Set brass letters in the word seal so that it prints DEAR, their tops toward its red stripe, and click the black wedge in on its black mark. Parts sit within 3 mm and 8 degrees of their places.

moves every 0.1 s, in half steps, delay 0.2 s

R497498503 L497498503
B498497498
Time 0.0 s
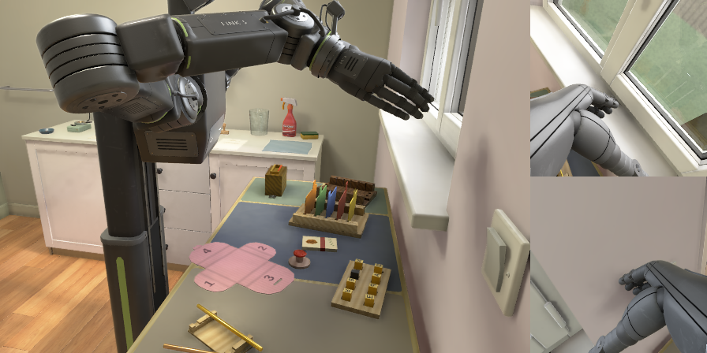C520 R554523405576557532540498408080t513490603i518589604m503590605r489590602l476588586e448510373 L566521493554544428435468431080t513510603i518411604m503410605r489410602l476412586e512483579

B492489491
L496498499 B485477482
B477467474
B471459468
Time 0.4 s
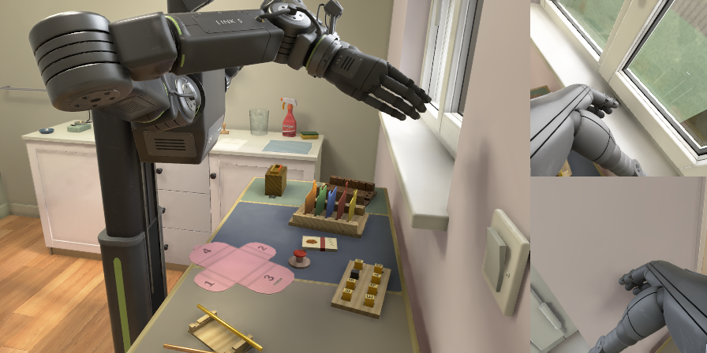C520 R551523402576558530538497408080t513490603i518589604m503590605r489590602l476588586e445510371 L565521490552544427434467433080t513510603i518411604m503410605r489410602l476412586e511483577

B467454464
B465451462
B465451461
B467453463
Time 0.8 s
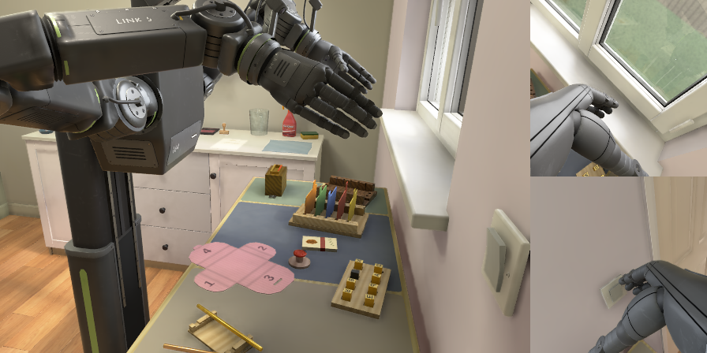C520 R520523368579557521527498404080t513490603i518589604m503590605r489590602l476588586e411511350 L544521453544545422426468440080t513510603i518411604m503410605r489410602l476412586e502483547

B470458467
B475465473
B482474480
B490485488
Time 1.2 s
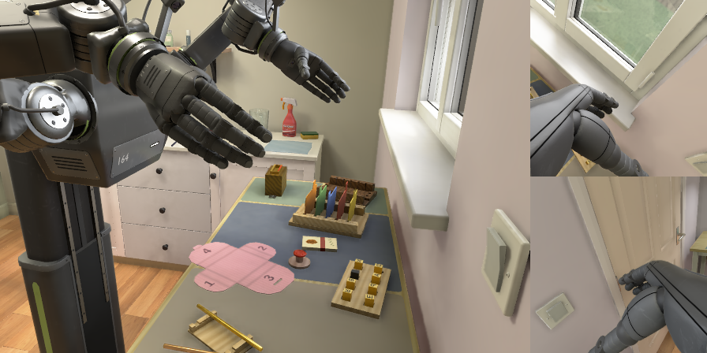C520 R491523343581557513518498402080t513490603i518589604m503590605r489590602l476588586e382510337 L523521426536545418421468448080t513510603i518411604m503410605r489410602l476412586e491483523

hold
hold
L506502506
hold
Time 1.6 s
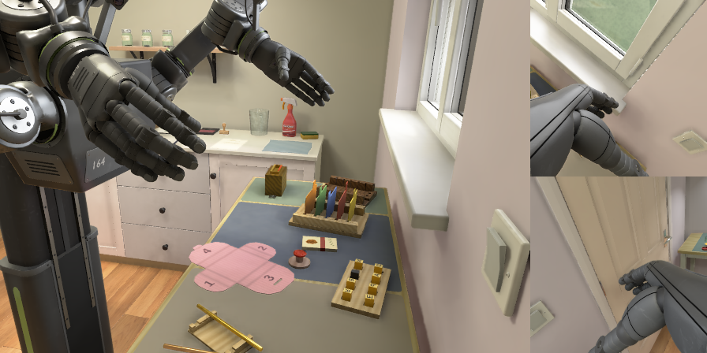C520 R484523339581557511516498401080t513490603i518589604m503590605r489590602l476588586e375509335 L519521421534545417420468450080t513510603i518411604m503410605r489410602l476412586e489483519

hold
hold
hold
hold
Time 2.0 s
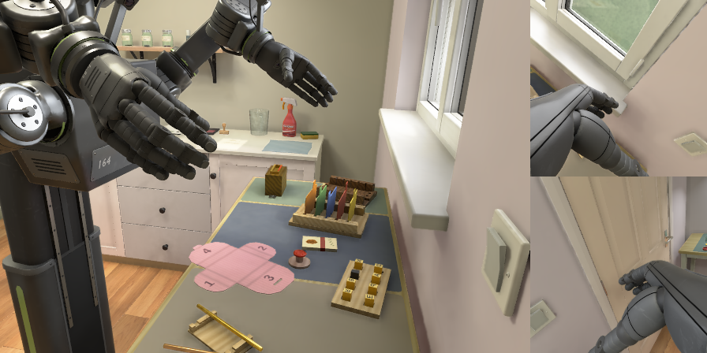C520 R485523339581557511515498401080t513490603i518589604m503590605r489590602l476588586e375510334 L519521421534545417419468450080t513510603i518411604m503410605r489410602l476412586e489483518

hold
hold
hold
hold
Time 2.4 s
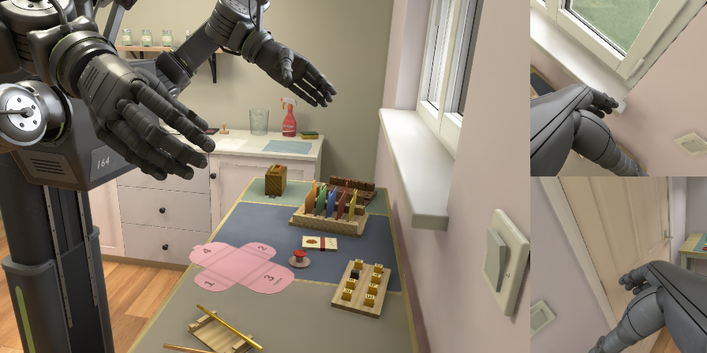C520 R486523339581557511515498401080t513490603i518589604m503590605r489590602l476588586e375510334 L520521421534545417420468450080t513510603i518411604m503410605r489410602l476412586e489483519

hold
hold
Lm500503500
Li498500500m500520498r500513501l500504502
Li496500500m501543483r500537494l502524506
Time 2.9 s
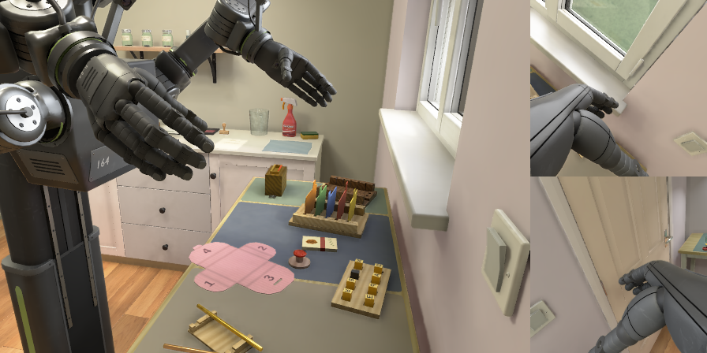C520 R485523339581557511515498401080t513490603i518589604m503590605r489590602l476588586e375510334 L520521421534545417420468450080t513510603i518411604m503411605r489410602l476412586e489483518

Li496500500m502546463r502552471l505549493
Li497500500m501528464r502540456l506549469
Lm501510478l504527462
Lr501503484l501505474
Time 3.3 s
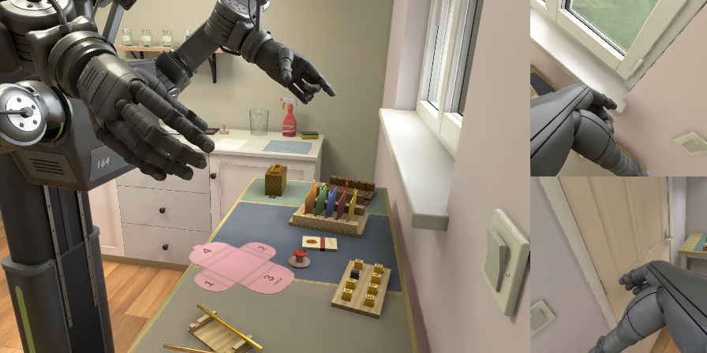C520 R485523339581557511515498401080t513490603i518589604m503590605r489590602l476588586e375510334 L520521421534545417420468450061t513510603i513411604m505461572r491464575l481462579e489483518

Lm500501495l500499491
Lt500499500i500501500r500499496l500500495
L498504501495500510500t500493501i500506501
L498510499490498522500t500488501i500512501
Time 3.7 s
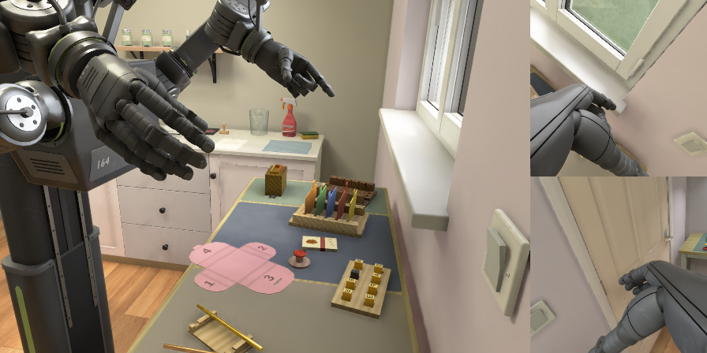C520 R485523339581557511515498401080t513490603i518589604m503590605r489590602l476588586e375510334 L520521421534545417420468450060t513510603i513412604m505463563r492467558l482467552e489483518

L497518497483498539500t500485501i500515501r500500499
L498522494476496553500t500487500i500513500
L496528493471492563500t500488500i500513500
L495530491469488570500t500487500i500512500
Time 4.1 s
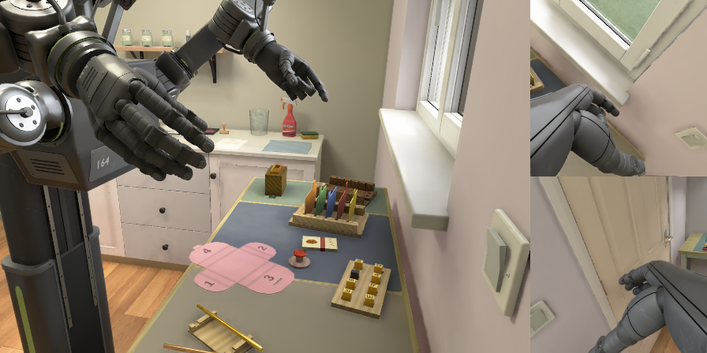C520 R485523339581557511515498401080t513490603i518589604m503590605r489590602l476588586e375510334 L519523420529544415425455452039t513497605i513426605m505463562r492466556l482467550e490485519

L493530490468486573500t500491500i500507500
L493530490466484575500t500502500i500501500e527546513
L493528492466480575500t500499500i500503500
L493526492468478574500t500497500
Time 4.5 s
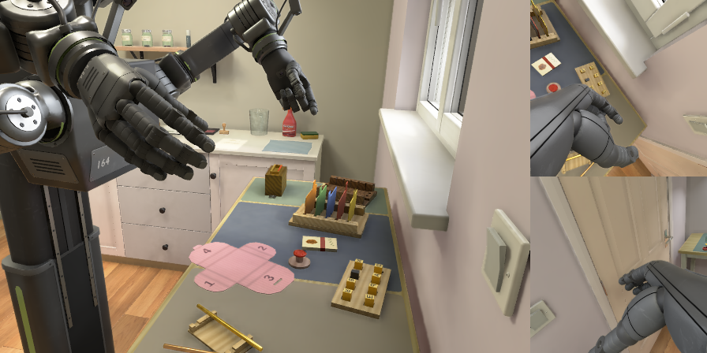C520 R485523339581557511515498401080t513490603i518589604m503590605r489590602l476588586e375510334 L519528418519537409452423458020t513484605i513438605m505463562r492466555l482467550e495492521

L493526492470476574500
L493526490470474574500t501490498i501510498
L495526491470470574500t502477493i503523492m500500498r500500498l500500498
L495524491472468573500t499500500i499498500m500500501r500501500l501500500
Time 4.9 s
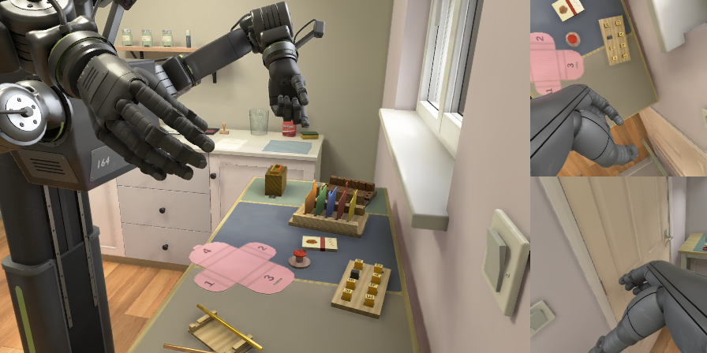C520 R485523339581557511515498401080t513490603i518589604m503590605r489590602l476588586e375510334 L517533416518526405499404473015t513480604i513443605m505463562r492466555l482467550e500501524

L497524490474468573500t499507502m500500501r500500501l500500501
L497522490475466575500r500500501l500500501
L501522491476466572500
L501524491476464572500e511540507
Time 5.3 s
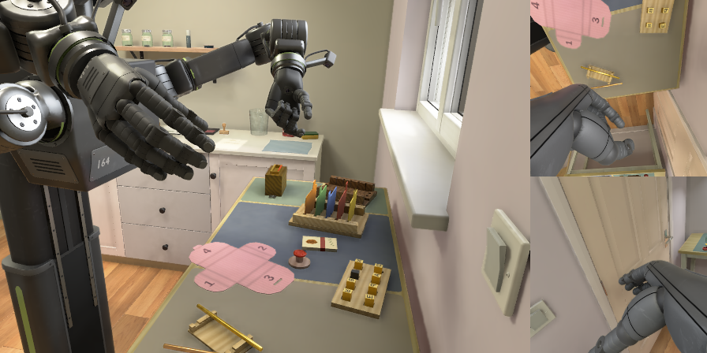C520 R485523339581557511515498401080t513490603i518589604m503590605r489590602l476588586e375510334 L517537414526520406542409492013t513479604i513442605m505463563r492466556l482467550e503509525

L503524491478462572500
L506524492478460572500
L508526493478460572500
L510528493480458571500
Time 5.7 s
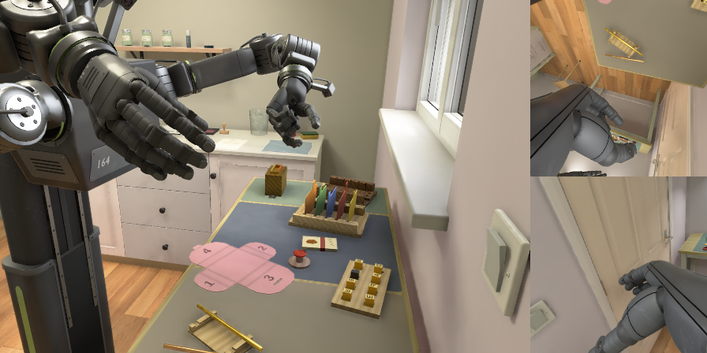C520 R485523339581557511515498401080t513490603i518589604m503590605r489590602l476588586e375510334 L518540412536520409570430512015t513480605i513441605m505463563r492466556l482467550e504513526

L512528492479458569500
L515528493481456568500
L517530495481456568500
L520534496483454568500
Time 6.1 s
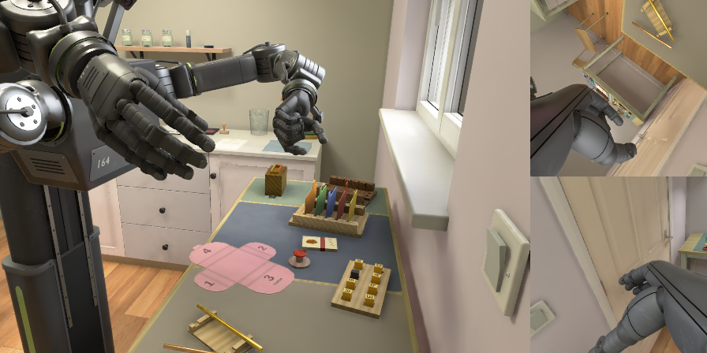C520 R485523339581557511515498401080t513490603i518589604m503590605r489590602l476588586e375510334 L521545411547527416586464537015t513480605i513441605m505463563r492466556l482467550e505519527

L520536496483454568500
L522538497482452566500
L523540499482452566500
L525544501482450566500
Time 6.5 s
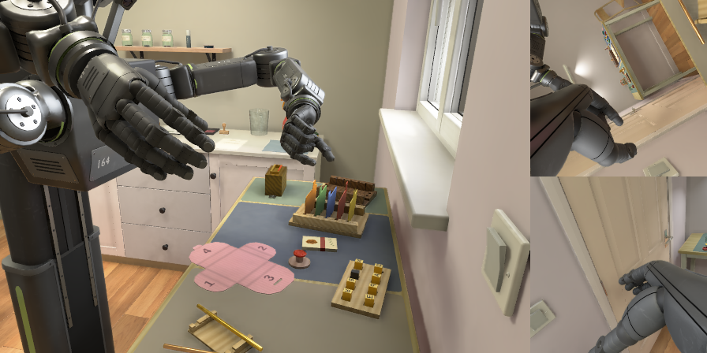C520 R485523339581557511515498401080t513490603i518589604m503590605r489590602l476588586e375510334 L524551410555539426580502560015t513480605i513441605m505463563r492466556l482467550e505522528

L526548503484448565500
L528552502486448563500
L528554504486446563500
L529556506485444561500
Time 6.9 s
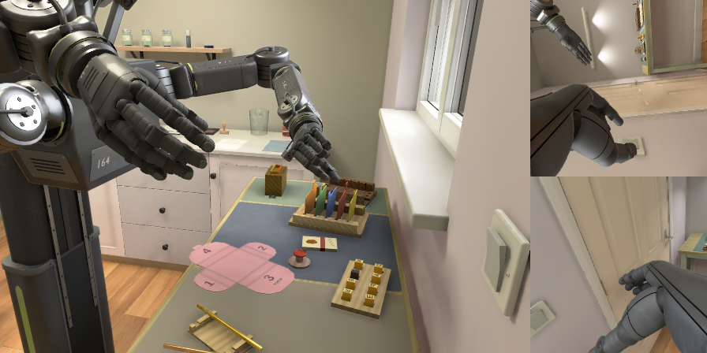C520 R485523339581557511515498401080t513490603i518589604m503590605r489590602l476588586e375510334 L529560410557555439549537579015t513480605i513441605m505463563r492466556l482467550e506521525

L530560510486442558500
L529566512486442558500
L529570514488440558500
L528572517488438556500
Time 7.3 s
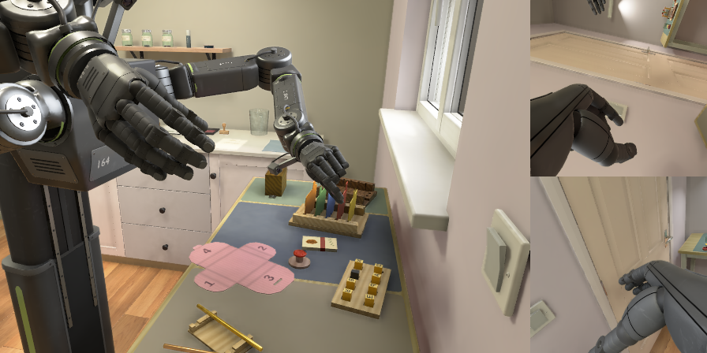C520 R485523339581557511515498401080t513490603i518589604m503590605r489590602l476588586e375510334 L534568411554568450512553584015t513480605i513441605m505463563r492466556l482467550e507522522

L527576519489436553500e509532468
L525580520491436553500e508538466
L523584522492434550500e507538462
L522586525492432549500e507540460
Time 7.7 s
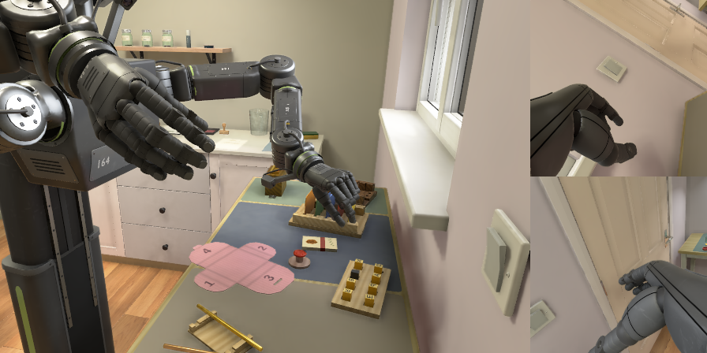C520 R485523339581557511515498401080t513490603i518589604m503590605r489590602l476588586e375510334 L539583414544582463461554574015t513480605i513441605m505463563r492466556l482467550e509529517

L518586526494434544500
L514580525495436539500
L509566522497448532500
L506552519499458523500
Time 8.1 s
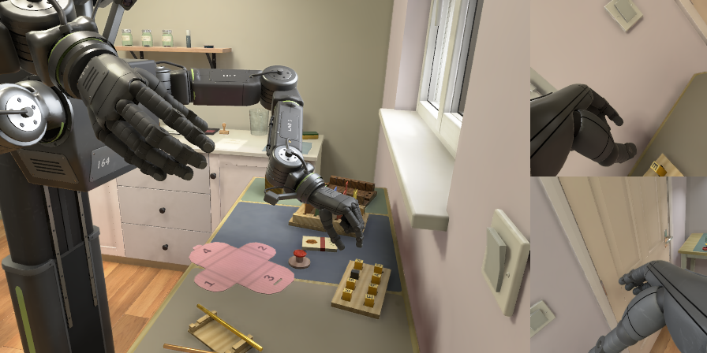C520 R485523339581557511515498401080t513490603i518589604m503590605r489590602l476588586e375510334 L542595417534590473428544554015t513480605i513441605m505463563r492466556l482467550e510534512

L504532513500474515500
hold
hold
L499502502
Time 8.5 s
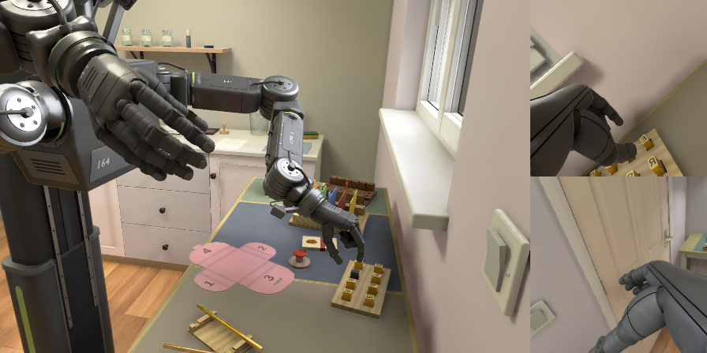C520 R485523339581557511515498401080t513490603i518589604m503590605r489590602l476588586e375510334 L543604420527594479413533536015t513480605i513441605m505463563r492466556l482467550e510540508

hold
hold
hold
hold
L497496505
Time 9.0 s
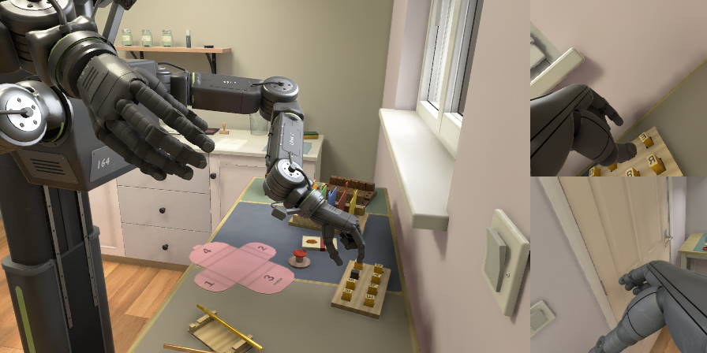C520 R485523339581557511515498401080t513490603i518589604m503590605r489590602l476588586e375510334 L543604420527594479413533535015t513480605i513441605m505463563r492466556l482467550e510540508

hold
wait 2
L501512502506500506500
L505526503513500515500e501494477
L504538501517500520500e501490470
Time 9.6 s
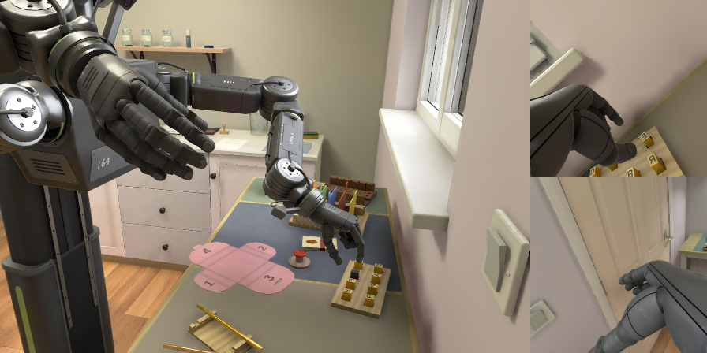C520 R485523339581557511515498401080t513490603i518589604m503590605r489590602l476588586e375510334 L543604421527594480412532536015t513480605i513441605m505463563r492466556l482467550e510540508

L507540502518500524500
L504540501518500524500
L504540501518500524500
L502540499517500520500
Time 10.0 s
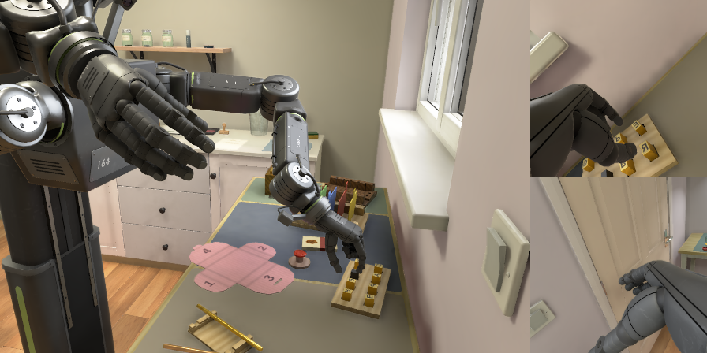C520 R485523339581557511515498401080t513490603i518589604m503590605r489590602l476588586e375510334 L544611421515598489409518538015t513480605i513441605m505463563r492466556l482467550e510539503

L501538498513500517500
L499534498510500514500
L499530498508500512500
L499524498507502508500
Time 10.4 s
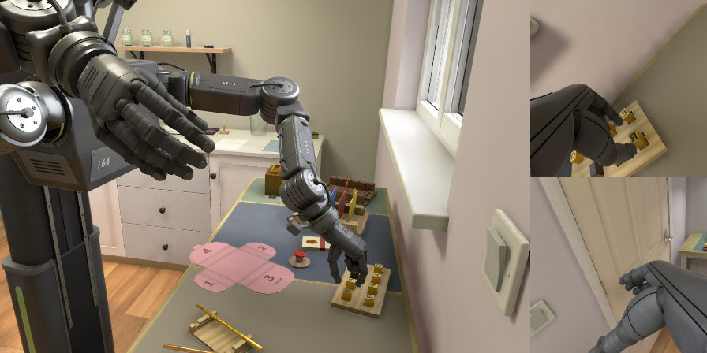C520 R485523339581557511515498401080t513490603i518589604m503590605r489590602l476588586e375510335 L544617420505600497408506539015t513480605i513441605m505463563r492466556l482467550e510540499

L498518501
L499510502
L499504502500500500500
hold
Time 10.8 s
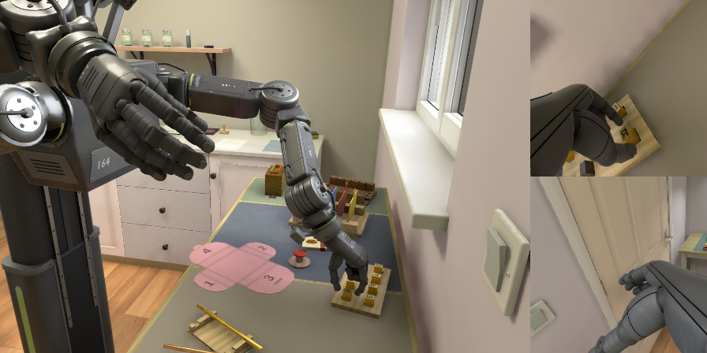C520 R485523339581557511515498401080t513490603i518589604m503590605r489590602l476588586e375510335 L544621420500600500408500540015t513480605i513441605m505463563r492466556l482467550e509542496

hold
hold
L499500502
L501502502
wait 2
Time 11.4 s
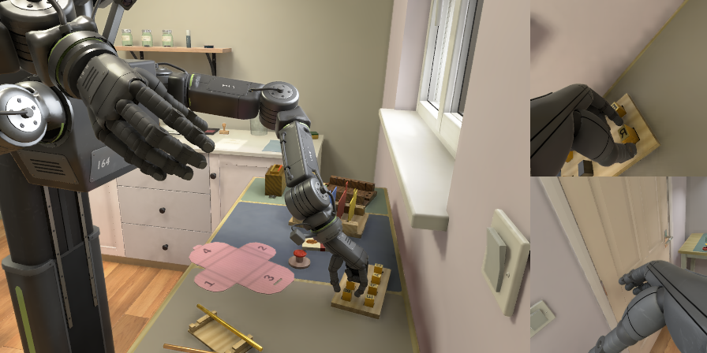C520 R485523339581557511515498401080t513490603i518589604m503590605r489590602l476588586e375510335 L544622420500600500408500540015t513480605i513441605m505463563r492466556l482467550e509542496

hold
Lt500496500i500502500
Lt500494500i500504500
Lt500494500
Lt500495500i500504500
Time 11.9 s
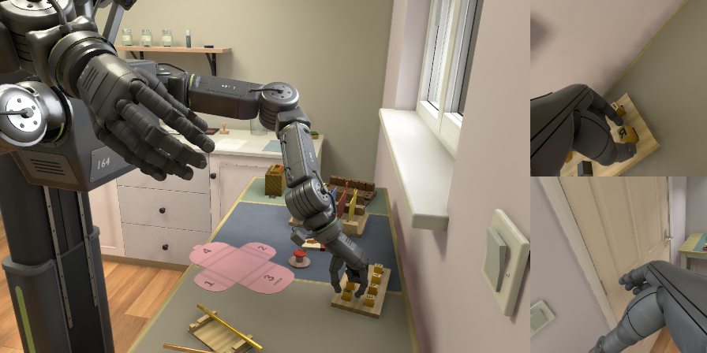C520 R485523339581557511515498401080t513490603i518589604m503590605r489590602l476588586e375510335 L544622420500600500408500540012t513477605i513442605m505463562r492466556l482467550e509543496

Lt500495500i500504500
Lt500501500i500504501
Li500504500
Lt500495499i500502499
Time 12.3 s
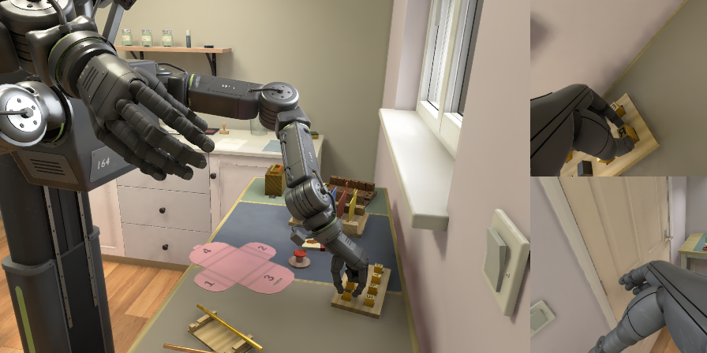C520 R485523339581557511515498401080t513490603i518589604m503590605r489590602l476588586e375510335 L544622420500600500408500540006t513474605i513446606m505463562r492466556l482467550e509543496

Lt501488497i501505498m500500498r500500498l500500498
Lm500500497l501500498
L499494502i501506498r500500497
L499478502i501507498m500500497l501499498e502482499
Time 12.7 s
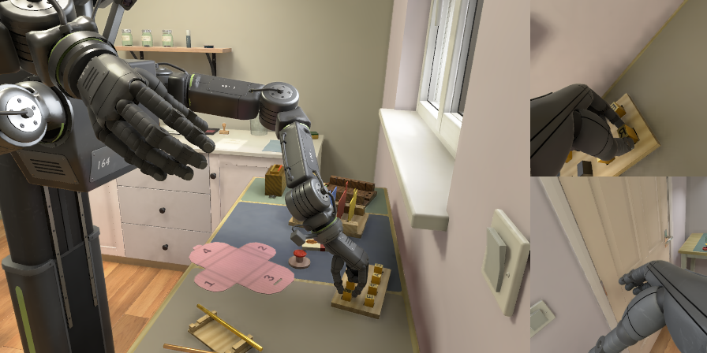C520 R485523339581557511515498401080t513490603i518589604m503590605r489590602l476588586e375510335 L544622420500600500408500540005t513473605i513447605m505463562r492466555l482467549e509543496

L499458502499498498500r500500498e503470503
L497446509492498488500m500500497r500500498l500500498
L493442519485498477500
L487436546478498469500m500500497r500500498l500500498
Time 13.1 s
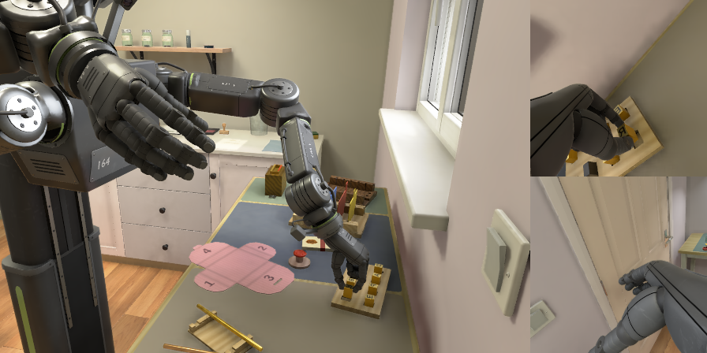C520 R486523339581557511515498401080t513490603i518589604m503590605r489590602l476588586e375510335 L544618420501600500408501539004t513472604i513447605m505463558r492466552l483466547e510540496

L480428573477496467500
L476428601481496470500e492476619
L473434617484496476500t501492498r500499499l500499499e483476629
L472446628492496481500e474480633
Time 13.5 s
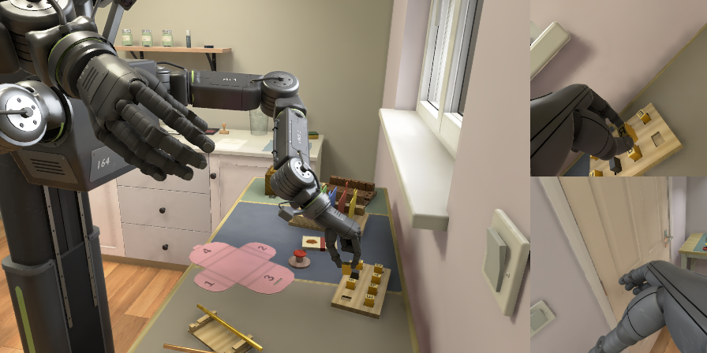C520 R485523339581557512516498401080t513490603i518589604m503590605r489590602l476588586e375510334 L542608427517598490409520537004t513472604i513447605m505463555r492466550l482467545e510537507

L472452634495494485500e461482633
L471460637501494489500e452484630
L471464638503494491500t500492498m500499499r499499499e440486627
L471470638506494494500e430488626
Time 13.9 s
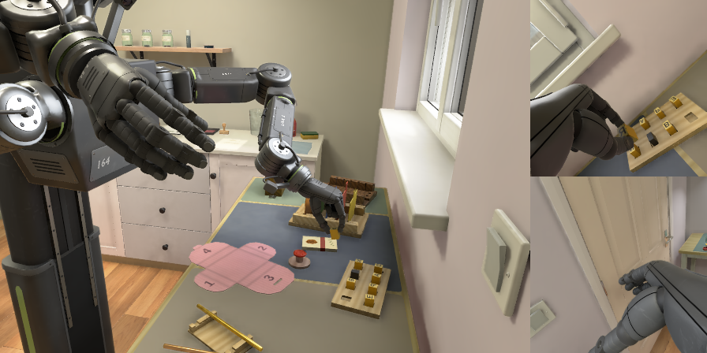C520 R485523339581557512516498401080t513490603i518589604m503590605r489590602l476588586e375511334 L538598450529595485411532533004t513472605i513447605m505463555r492466549l482466544e504533533

L470474641507494496500e412500631
L470476641508494498500e395512630
L472478640510494497500
L472482640512492498500
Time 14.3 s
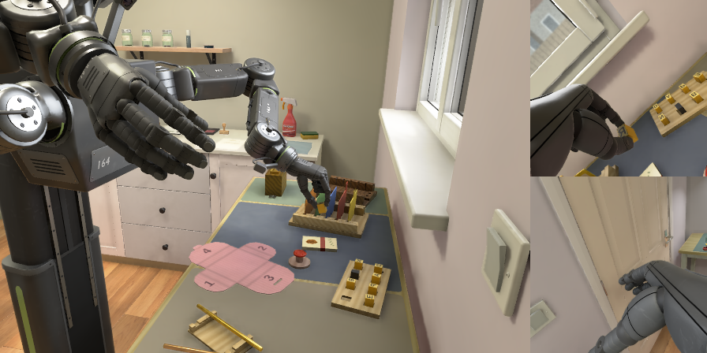C520 R485523339581557512516498401080t513490603i518589604m503590605r489590602l476588586e375510334 L533593472533594489411534531005t512472605i513447605m505462554r491465548l482466544e491532554

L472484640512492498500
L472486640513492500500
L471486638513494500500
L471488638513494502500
